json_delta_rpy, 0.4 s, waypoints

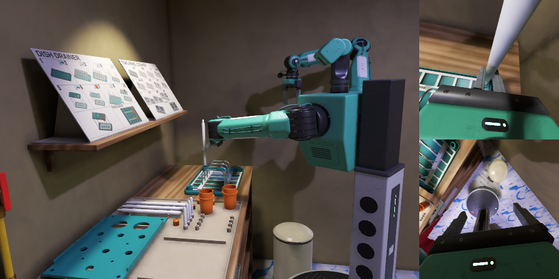R 399 -180 424, 0 0 -100, 0 -100 0, 110. L 814 108 148, 61 47 -64, 61 -79 -1, 17. Base. Camera -530 1232 546, 74 -64 -19, -66 -75 -4

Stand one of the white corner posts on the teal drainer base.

{"right": {"position": {"x": -0.1, "y": -0.6, "z": -0.1}, "rotation": {"roll": -0.1, "pitch": 0.0, "yaw": 0.0}}, "left": {"position": {"x": 1.4, "y": -0.3, "z": -4.6}, "grip": 0.09}, "base": {"forward": -0.3, "left": 0.1, "turn_left": 0.0}}
